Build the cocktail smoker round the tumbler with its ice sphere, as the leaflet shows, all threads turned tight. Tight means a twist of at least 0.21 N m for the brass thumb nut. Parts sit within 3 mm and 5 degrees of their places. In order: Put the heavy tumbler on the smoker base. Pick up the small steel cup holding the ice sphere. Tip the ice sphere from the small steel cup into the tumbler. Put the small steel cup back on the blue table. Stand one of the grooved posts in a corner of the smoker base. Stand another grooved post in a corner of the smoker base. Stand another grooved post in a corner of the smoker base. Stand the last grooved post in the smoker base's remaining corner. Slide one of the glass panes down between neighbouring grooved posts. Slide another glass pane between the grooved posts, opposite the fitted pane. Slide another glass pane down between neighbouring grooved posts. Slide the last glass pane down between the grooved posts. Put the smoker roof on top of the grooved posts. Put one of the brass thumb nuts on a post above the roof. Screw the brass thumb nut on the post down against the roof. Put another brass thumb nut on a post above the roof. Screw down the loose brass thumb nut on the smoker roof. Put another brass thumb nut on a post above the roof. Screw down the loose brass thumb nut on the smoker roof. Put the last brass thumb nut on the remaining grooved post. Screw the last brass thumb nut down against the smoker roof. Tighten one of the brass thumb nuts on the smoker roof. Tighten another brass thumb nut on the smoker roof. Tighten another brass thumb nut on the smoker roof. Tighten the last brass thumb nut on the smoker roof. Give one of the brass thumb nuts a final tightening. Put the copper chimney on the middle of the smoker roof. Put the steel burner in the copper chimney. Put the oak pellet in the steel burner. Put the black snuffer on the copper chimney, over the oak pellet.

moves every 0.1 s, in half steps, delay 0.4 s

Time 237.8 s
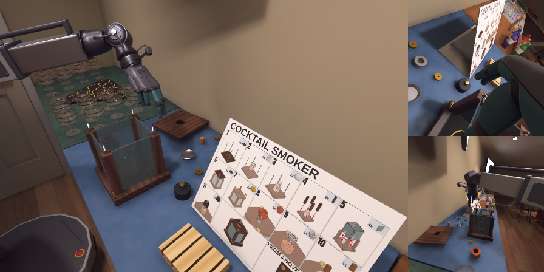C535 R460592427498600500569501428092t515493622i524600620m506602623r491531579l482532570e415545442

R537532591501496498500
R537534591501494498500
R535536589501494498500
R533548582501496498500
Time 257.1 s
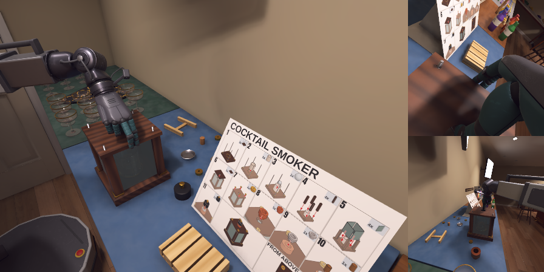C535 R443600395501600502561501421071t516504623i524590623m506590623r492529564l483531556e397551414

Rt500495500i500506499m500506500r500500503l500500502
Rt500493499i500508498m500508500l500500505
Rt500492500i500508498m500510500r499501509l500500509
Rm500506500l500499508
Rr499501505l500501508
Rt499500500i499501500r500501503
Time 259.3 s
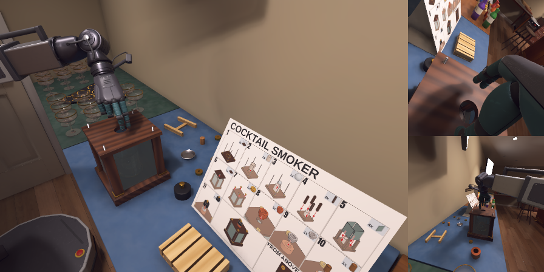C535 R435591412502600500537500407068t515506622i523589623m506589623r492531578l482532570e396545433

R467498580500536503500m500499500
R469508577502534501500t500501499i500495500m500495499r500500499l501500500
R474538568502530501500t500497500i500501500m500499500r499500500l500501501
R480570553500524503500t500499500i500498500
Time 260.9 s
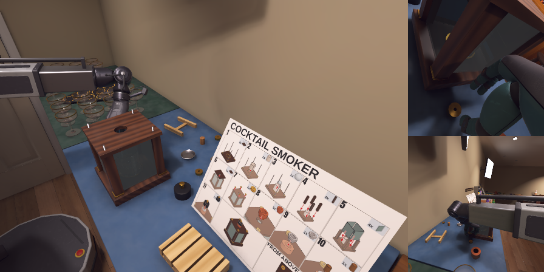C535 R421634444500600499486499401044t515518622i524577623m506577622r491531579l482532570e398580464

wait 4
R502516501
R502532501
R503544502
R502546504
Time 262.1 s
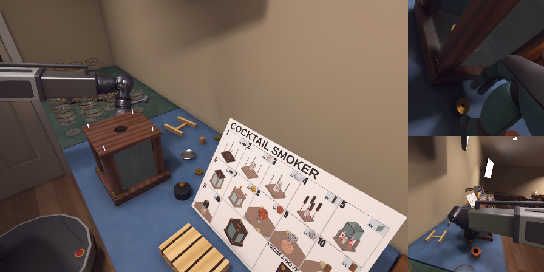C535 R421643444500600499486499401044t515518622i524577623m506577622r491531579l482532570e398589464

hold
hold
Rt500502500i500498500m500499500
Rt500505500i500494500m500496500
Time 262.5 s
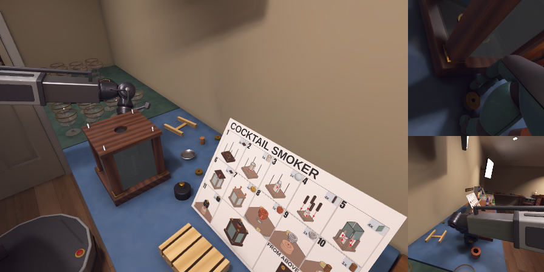C535 R421648444501600499486500401044t515518622i524577623m506577622r491531579l482532570e398592464

hold
Ri500494500m500496500
Rt500504500i500494500m500496500
Ri500494500m500496500
Rt500504500i500494499m500496500
Rt500504500i500493499m500496500
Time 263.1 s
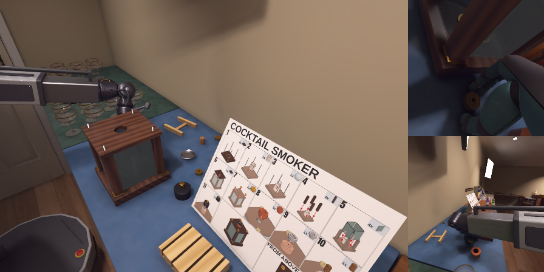C535 R421648444501600500486500401035t515521622i524571623m506573622r491531579l482532570e398592464

Rt500504500m500496500
Rt500505500i500499500m500496500
Rt501500500i500503500m500496500
Rm500496501
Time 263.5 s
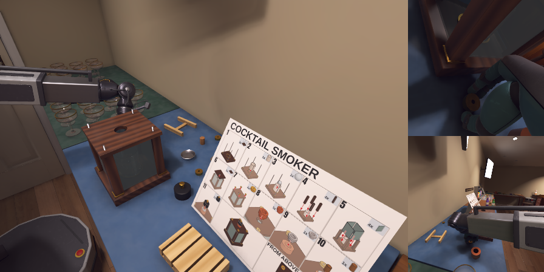C535 R421648444501600500486500401027t515524622i524564623m506568622r491531579l482532570e398592464

R500502500m500496500
Rt501507499i500498500m500499499r500500499
Rt501518495i499493499m500495497r500499496l501500498
Rt502527490i498488497m499491495l501499496
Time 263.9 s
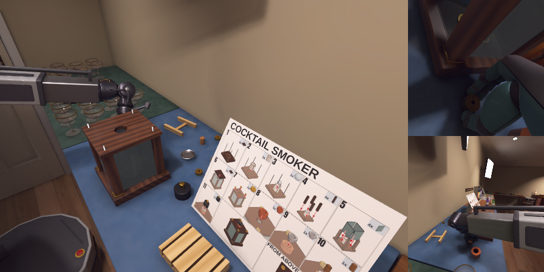C535 R421648444501600500486500401025t515525622i524565623m506564623r491531579l482532570e398591464

R502498501t502526490i498487497m499488495r500499496l502499496
R502480501i498485496m499487494r500499496l502499496
R499456502r500499496l502500496
R499432502r500499496l501499496
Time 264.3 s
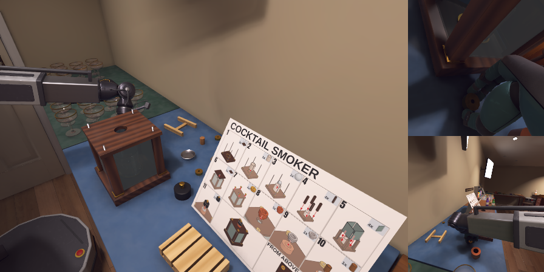C535 R421648444500600499486500401020t515529621i524565623m506563622r491531576l482532568e398592464

R500416500r500499496l501499496
R500406500r500499496l500499496
R500400500
R500398503m500488495r500499496
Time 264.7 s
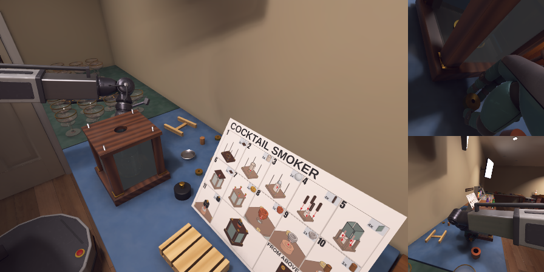C535 R421639444501600499486500401019t514529621i524564623m505562622r491529572l484531563e398584464

R500398503r500500496l500501498
R500398500
R501396498r500500496
R502400487499494502500
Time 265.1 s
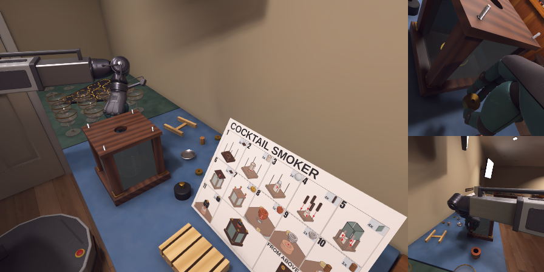C535 R421617444501600500486500401019t514529621i524564623m505562622r492528569l483530559e397566464

R504406471499488502500
R508430446500478500500
R512458424500470500500
R513482410500466500500
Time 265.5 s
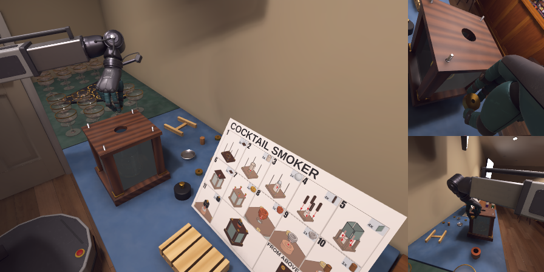C535 R421594443500600499488499401019t514529621i524564623m505562622r492528565l483531557e397547463

R513498407498464499500
R513506410498464499500
R513508410498462499500
R513508410498462499500
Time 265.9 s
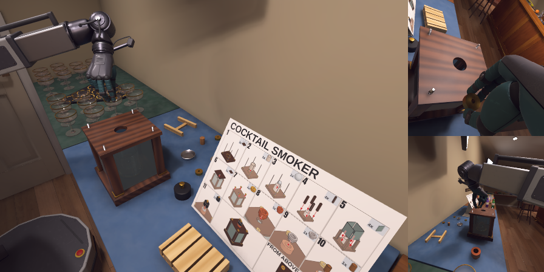C535 R423584428500600500508500400019t514529621i524564623m505562622r492528565l483531557e393538449

R513506410498464499500
R513506407498464499500
R513506410498464499500
R512508414498466499500
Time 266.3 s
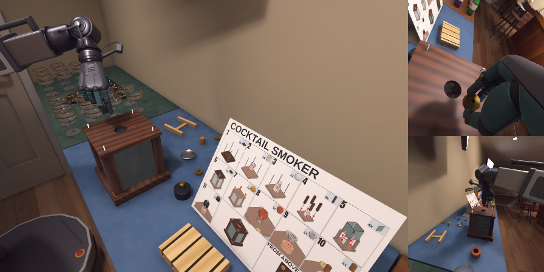C535 R426585408500600500535500406019t514529621i524564623m505562622r492528565l483531557e388539430

R511510426498470499500
R509518449498478499500
R506526472498488499500
R503520490
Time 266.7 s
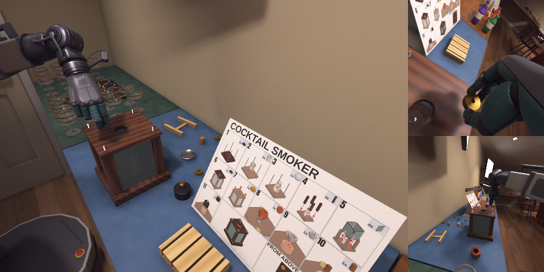C535 R428586388500600500558500419019t514529621i524564623m505562622r492528565l483531557e385540410

hold
Rt504524491i497485496r500501498
R500500503
hold
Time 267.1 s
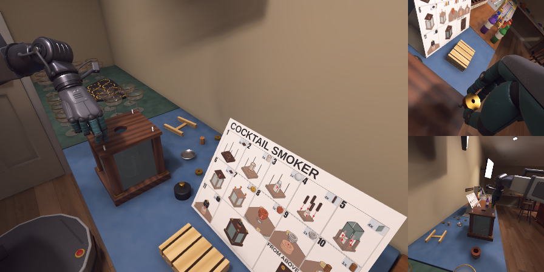C535 R430591380500600500567500426019t514529621i524564623m505562622r492528565l483531557e384544402

hold
R503502502t503521492i498487496m500490496r500500498l501500500
R503506502t503517495i498489497m501493497
R505508504
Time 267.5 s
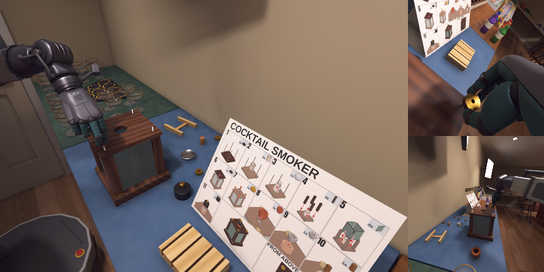C535 R430591380501600500567499426019t515529621i524564623m505562622r492529565l483531557e383544402

R506508502
R503508502t502518494
R502506501
R500506503
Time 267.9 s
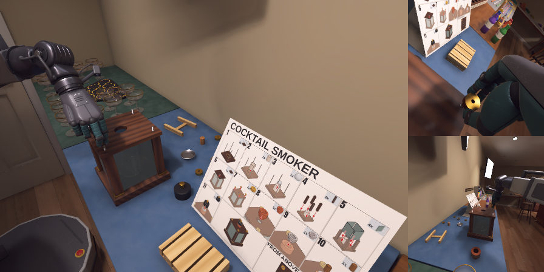C535 R430592380501600500567499426020t515528622i523563623m506562622r492529564l483531556e384545402

R500508503
R500498503t502520493i498488497m499492497
hold
hold
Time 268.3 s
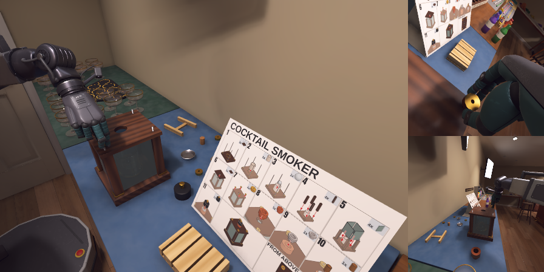C535 R431593380501600500567499426020t515528622i523563623m507562622r492529564l483531556e384546402

hold
hold
hold
R499492502t502517494i499489497m500493497
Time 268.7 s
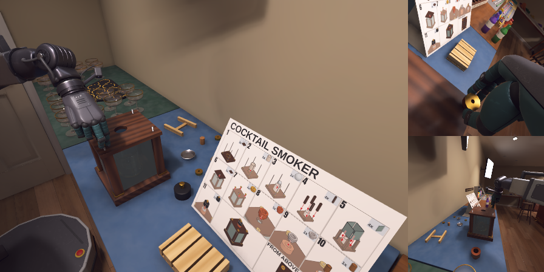C535 R431593380501600500567499426020t515528622i523564623m506562622r492529564l483531556e384546402

R499486502
R502488501
hold
hold
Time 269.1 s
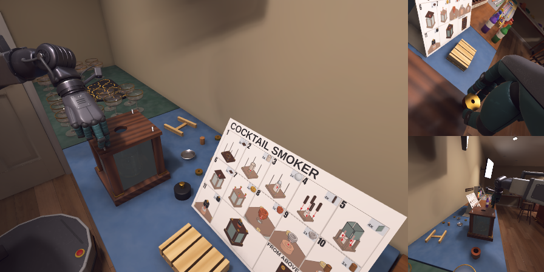C535 R431592380501600500567499426020t515528622i523564623m506562622r492529564l483531556e384546402

R500500503
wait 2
R500502503
R500506503
R500508503
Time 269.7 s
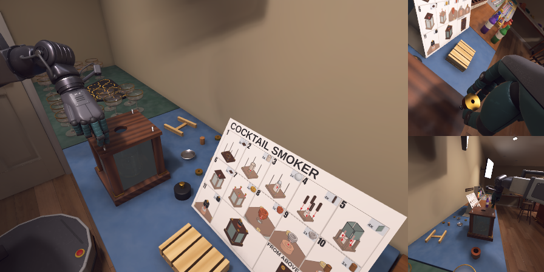C535 R431591380501600500567499426020t515528622i524563623m506562622r492529564l483531556e384545402

R500510503
R500510503
R500510503
R500498503t502522492i498487496m500491497
Rm500492497
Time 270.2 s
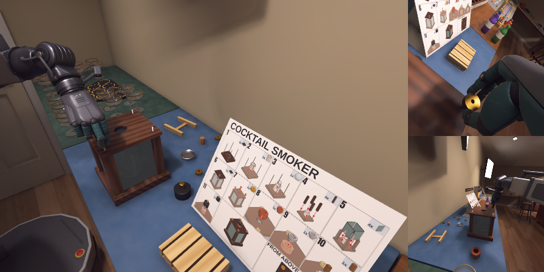C535 R431593380501600500567499426020t515528622i524563623m506562622r492529564l483531556e384546402

hold
Rm500491496
hold
hold
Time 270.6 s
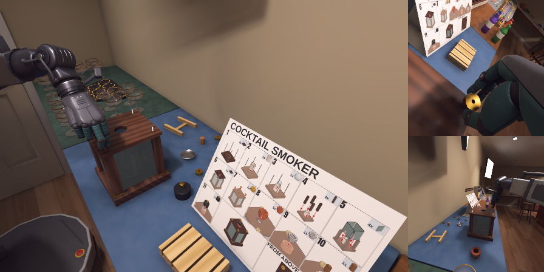C535 R431593380501600500567499426019t514528622i524563623m506562622r492529564l483531556e384546402

R502492501t504518494i497490497m499493497
R502486501
R499488502t505518494
hold
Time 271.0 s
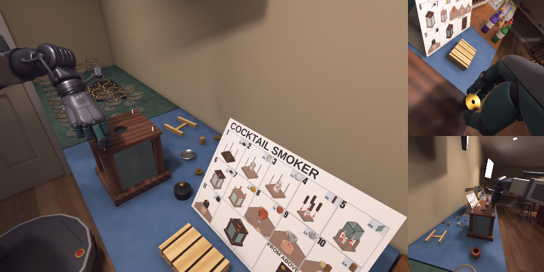C535 R431593380501600500567499426019t513528622i524562622m507562622r492529564l483531556e384546402

R500498503
hold
hold
Rt501518494m500494498
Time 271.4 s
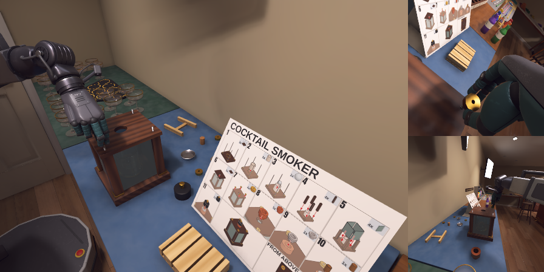C535 R430591380501600500567499426020t515528622i523563623m506562622r492529564l483531556e384545402

R502502501
R503506502
R505510504
R502510504
